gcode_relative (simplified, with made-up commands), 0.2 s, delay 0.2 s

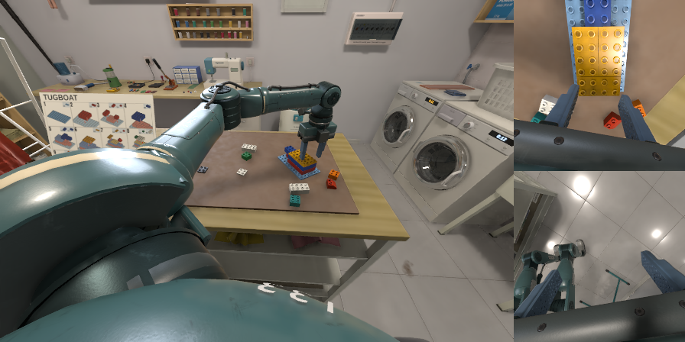R 301 -413 229, 0 0 -100, 0 -100 0, 110. L 586 279 92, -1 -1 -100, 86 -52 -1, 55. Base. Head 45 41. Camera 89 59 458, 53 53 -66, 71 -71 0

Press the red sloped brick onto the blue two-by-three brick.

T2 G91 G1 X-0.2 Y-8.7 Z0.7 A0.0 B0.0 C-8.2 S43.6
